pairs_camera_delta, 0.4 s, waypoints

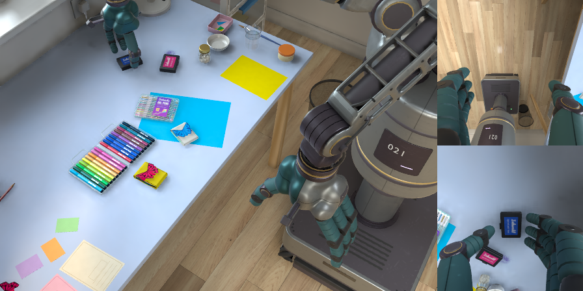R -338 -348 1794, 0 61 79, -47 -70 54, 81, tips 0 -56 232, 37 53 234, 0 53 234, -37 53 234. L 194 184 1148, -1 61 79, -83 -45 33, 202, tips 0 120 232, 37 -117 234, 0 -117 234, -37 -117 234. Camera 2005, 1 -61 -79

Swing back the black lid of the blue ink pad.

R: position x=-1 y=+17 z=+19 rotation rx=-0.2 ry=-0.7 rz=-0.2 grip=+1 thumb thumb_x=+0 thumb_y=+0 thumb_z=+0 index index_x=+0 index_y=+0 index_z=+1 middle middle_x=+0 middle_y=+0 middle_z=+1 ring ring_x=+0 ring_y=+0 ring_z=+1 | L: position x=+0 y=+0 z=+0 rotation rx=+0.0 ry=+0.0 rz=+0.0
